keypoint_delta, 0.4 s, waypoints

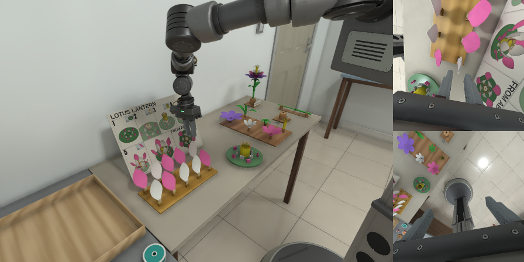R 594 10 929, 0 100 0, 99 0 16, 110. L -22 480 839, 14 98 -13, -70 20 69, 24. Base. Camera 623, 0 49 87, 100 0 0

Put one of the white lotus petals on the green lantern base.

R501500499 L508573491499500500499500500 B500500500
